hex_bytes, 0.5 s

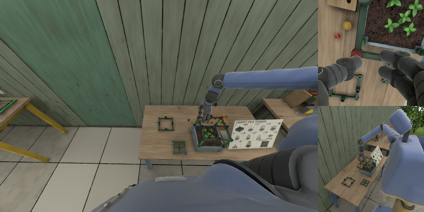R 356 747 519, 1 100 1, 10 1 -100, 26, tips 0 -25 177, 15 24 178, -15 24 178. Base. Camera 1035, 0 76 65, 100 1 0

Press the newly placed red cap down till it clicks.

8027FC827800800800D27800800800800800800800800800800800800
